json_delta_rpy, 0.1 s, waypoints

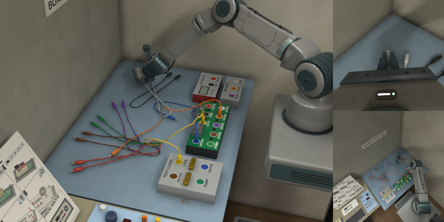R 737 -346 33, 54 -52 -66, -70 -71 -1, 10. Base. Camera 215 1172 1008, 21 -78 -58, -96 -26 1

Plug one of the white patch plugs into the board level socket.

{"arm": {"position": {"x": -22.9, "y": 4.9, "z": 34.3}, "rotation": {"roll": 4.8, "pitch": 5.2, "yaw": -1.0}, "grip": 0.00}, "base": {"forward": -0.1, "left": 0.0, "turn_left": 0.0}}
